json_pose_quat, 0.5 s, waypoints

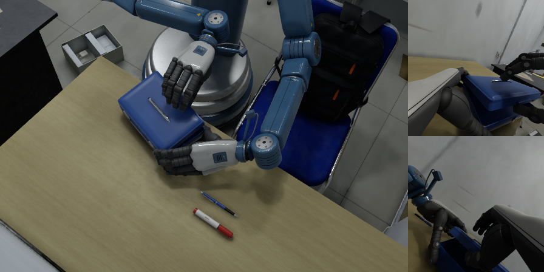R 608 328 123, 71 11 -70, 69 11 71, 62, tips 21 25 176, 30 109 178, 6 109 178, -18 110 173, -39 113 155. L 669 375 39, -22 -79 -58, -92 36 -13, 136, tips 21 10 176, 30 -182 152, 6 -175 158, -18 -169 158, -40 -168 130. Camera 1191 714 1177, -43 -23 -87, -57 82 7
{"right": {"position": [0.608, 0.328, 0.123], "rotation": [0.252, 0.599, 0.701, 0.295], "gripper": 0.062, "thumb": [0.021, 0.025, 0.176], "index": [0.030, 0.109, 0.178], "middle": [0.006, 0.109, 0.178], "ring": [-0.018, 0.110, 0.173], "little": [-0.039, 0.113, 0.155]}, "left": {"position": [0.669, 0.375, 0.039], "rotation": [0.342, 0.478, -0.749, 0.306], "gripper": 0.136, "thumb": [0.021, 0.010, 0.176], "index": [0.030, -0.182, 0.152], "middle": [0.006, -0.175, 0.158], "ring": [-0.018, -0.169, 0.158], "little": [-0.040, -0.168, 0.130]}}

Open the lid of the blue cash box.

{"right": {"position": [0.610, 0.328, 0.125], "rotation": [0.253, 0.598, 0.700, 0.296], "gripper": 0.054, "thumb": [0.021, 0.033, 0.176], "middle": [0.006, 0.108, 0.177], "ring": [-0.018, 0.109, 0.173]}, "left": {"position": [0.666, 0.375, 0.037], "rotation": [0.333, 0.462, -0.757, 0.319], "thumb": [0.020, 0.011, 0.174], "index": [0.030, -0.185, 0.149], "middle": [0.006, -0.179, 0.155], "ring": [-0.018, -0.171, 0.156], "little": [-0.041, -0.170, 0.127]}}
